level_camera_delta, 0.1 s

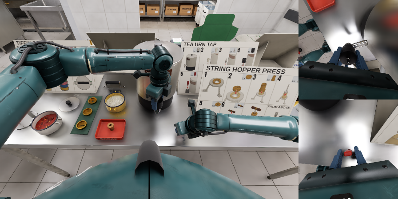R 152 526 287, -10 92 37, 97 0 26, 37. L 35 411 348, 0 100 0, 53 0 85, 41. Base. Head 0 48. Camera 561, 0 74 67, 100 0 0

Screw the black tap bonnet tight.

R500500500 L501500499500529499515 B500500500 E500499
